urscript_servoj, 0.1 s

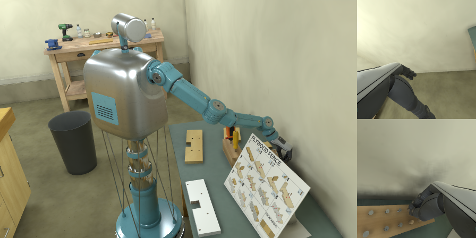R joints 7 58 -6 48 28 -49 71, 297 -764 66, 0 0 -100, 9 -100 0, 0, tips 16 40 124, 24 49 125, 6 50 125. L joints 39 43 -35 128 34 -98 50, 444 218 293, 0 0 -100, -100 0 0, 96, tips 15 12 123, 21 -106 124, 4 -106 125. Torso joints 434. Base. Camera -1029 -1204 1055, 67 57 -47, 61 -79 -8
servoj([0.1171, 1.0138, -0.1070, 0.8373, 0.4933, -0.8590, 1.2348]) # right
rq_move(255) # right
set_thumb([0.016, 0.040, 0.124]) # right
set_index([0.024, 0.049, 0.125]) # right
set_middle([0.006, 0.050, 0.125]) # right
servoj([0.6792, 0.7543, -0.6149, 2.2376, 0.5900, -1.7028, 0.8644]) # left
rq_move(0) # left
set_thumb([0.015, 0.012, 0.123]) # left
set_index([0.021, -0.106, 0.124]) # left
set_middle([0.004, -0.106, 0.125]) # left
set_torso([0.434])
set_base([0.000, 0.000, 0.0000])

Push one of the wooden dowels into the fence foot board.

servoj([0.0627, 1.0523, -0.0759, 0.9182, 0.5208, -0.9057, 1.2525]) # right
rq_move(254) # right
set_thumb([0.015, 0.043, 0.123]) # right
set_index([0.023, 0.048, 0.124]) # right
set_middle([0.006, 0.049, 0.125]) # right
set_base([0.000, 0.000, 0.0001])
